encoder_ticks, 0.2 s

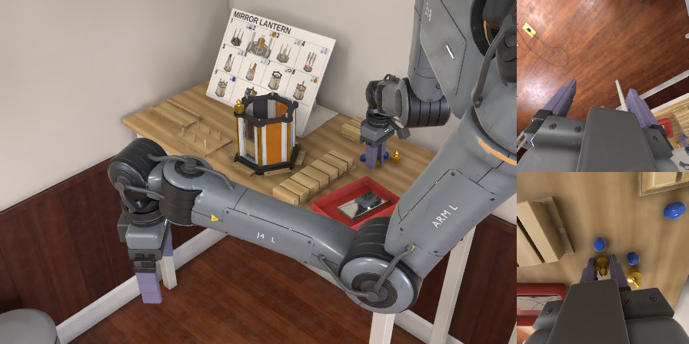R joints -3 -1 87 71 -8 -69 -38, 48 -598 16, 0 0 -100, -66 -75 0, 26. L joints 16 -6 -21 85 1 -103 21, 496 63 246, 0 0 -100, 0 -100 0, 94. Torso joints 656. Base. Camera 282 712 917, 6 -81 -58, -100 -5 -3
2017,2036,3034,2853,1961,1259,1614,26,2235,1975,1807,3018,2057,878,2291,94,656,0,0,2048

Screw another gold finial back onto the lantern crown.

2009,2021,3033,2913,1918,1217,1584,0,2235,1975,1807,3018,2057,878,2291,94,656,0,0,2048
